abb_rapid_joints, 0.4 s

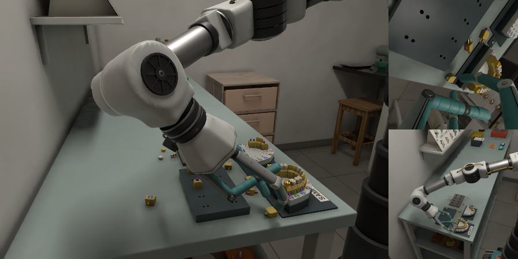R joints 75 -16 -104 23 -67 108 31, 427 153 30, -64 -12 -76, -74 -13 65, 49, tips 0 53 154, 17 10 200, -17 10 200. Torso joints 403. Base. Camera 606 518 311, -15 -92 -36, -99 16 -1
MoveAbsJ [75.1,-16.5,-104.3,23.2,-66.8,107.7,30.9], vmax, fine, tool0;
g_MoveTo 48.9;
Set_thumb [0.0,53.3,154.0];
Set_index [16.9,10.0,200.0];
Set_middle [-16.8,10.0,199.9];
Set_torso [402.5];
Set_base [0.0,0.0,0.0];

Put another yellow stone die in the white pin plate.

MoveAbsJ [73.1,-18.3,-105.5,18.9,-67.6,107.1,28.3], vmax, fine, tool0;
g_MoveTo 48.7;
Set_thumb [0.0,53.8,153.6];
Set_index [16.9,10.1,199.9];
Set_middle [-16.7,9.7,200.1];
